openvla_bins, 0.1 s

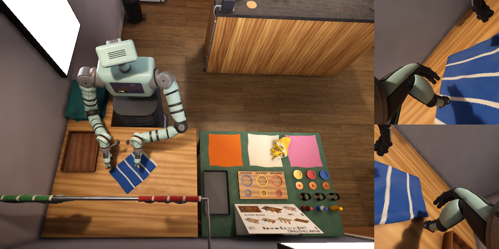R -516 258 1375, -4 48 88, -2 88 -48, 44, tips 12 11 105, 18 67 105, 4 68 105. L -331 264 1392, -1 49 87, 2 -87 49, 44, tips 13 -11 105, 18 -68 105, 3 -68 105. Base. Camera 1495, 4 -37 -93

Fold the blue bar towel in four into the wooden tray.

131 127 130 129 134 139 140 128 128 128 128 128 128 128 128 128 128 134 127 129 133 139 140 128 128 128 128 128 128 128 128 128 128 128 128
